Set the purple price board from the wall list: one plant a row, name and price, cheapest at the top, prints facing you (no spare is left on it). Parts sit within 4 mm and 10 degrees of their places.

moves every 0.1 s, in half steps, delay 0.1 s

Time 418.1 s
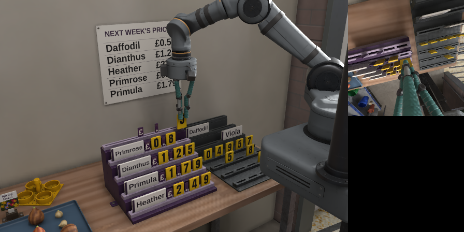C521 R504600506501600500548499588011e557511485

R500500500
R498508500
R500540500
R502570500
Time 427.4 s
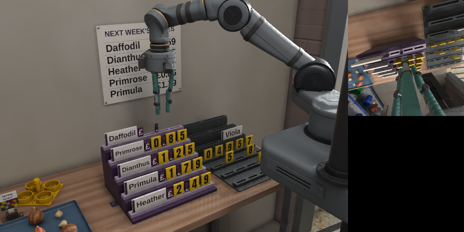C521 R488594504499600501548500588030e544515485

R595528543
R592534540e573498513
R584552536
R573568532
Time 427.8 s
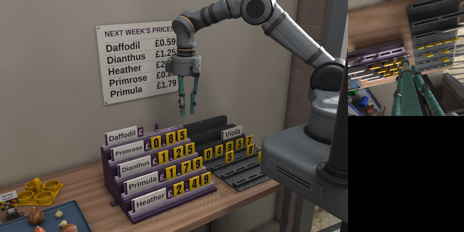C521 R510600514500600500548500588030e562512488

R558584527
R546594522
R541596519
R539594519
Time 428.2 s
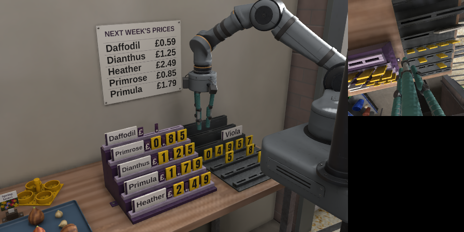C521 R524618520500600500547500588030e568517492

R526578512
R513558507
R504530501
R502510500
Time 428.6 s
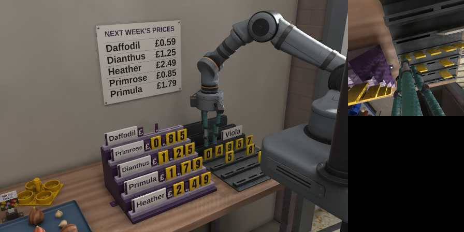C521 R530636522500600500547500588030e568526496

R500500500
hold
hold
hold
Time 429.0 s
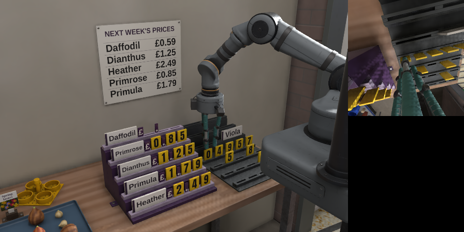C521 R530637522500600500547500588030e568527496

hold
R500520500
R500540500500502500492
R500538502
R500524502
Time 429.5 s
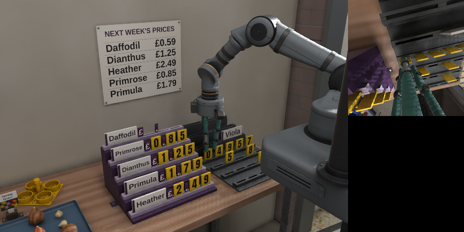C521 R530641522500600500548500588030e567529497

R500512500
hold
hold
R502500500500500500474
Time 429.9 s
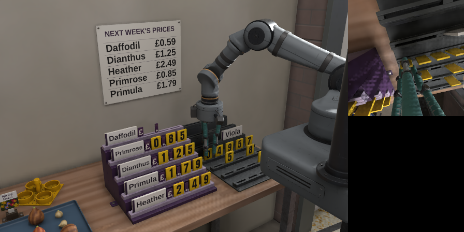C521 R530645522500600500548500588026e566532497

hold
hold
hold
hold
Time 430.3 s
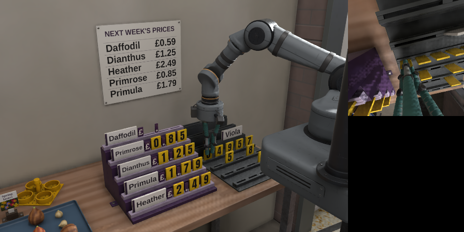C521 R530645523500600500548500588012e566532497

hold
R500496500
R498474500e510488490
R497448497
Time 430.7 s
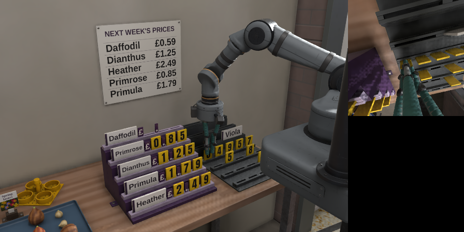C521 R530644523500600500548500588011e567530497

R489422494
R477406491
R468404489
R458406485
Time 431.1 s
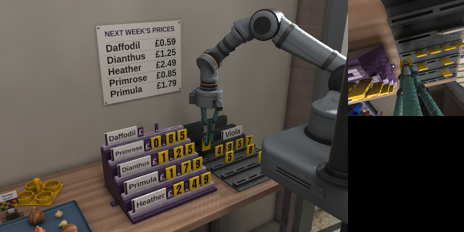C521 R526626521499600500548500588011e568520493

R457406483
R455408482
R443414480
R432426475
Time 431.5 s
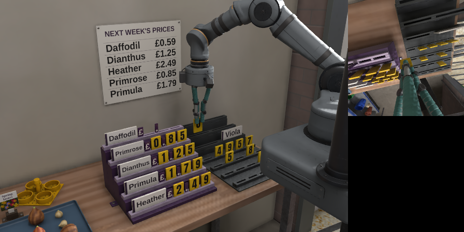C521 R517605518500600500548500588011e564512490

R420440471
R413452469500498500500e435508490
R407460466e424518490
R405466466
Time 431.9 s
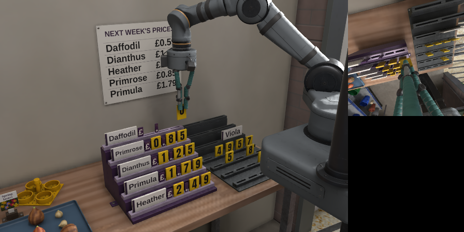C521 R501593512500600500548500588011e555511488

R401478465
R403492465
R428512474
R456526485
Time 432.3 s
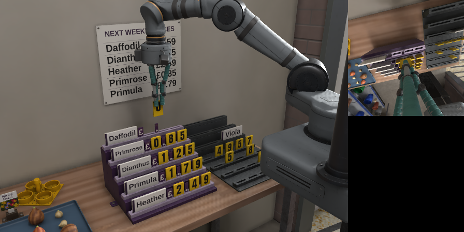C521 R481588504500600500548500588011e536516485

R482520496
R496506501
hold
hold
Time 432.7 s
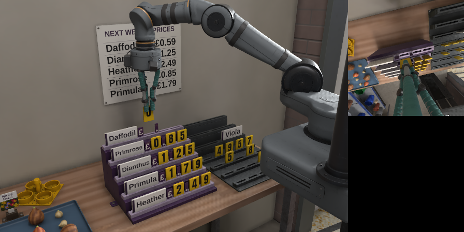C521 R475591502500600500548500588011e531519484

R498540498
R498574498
R500568500
R500544500e501524504
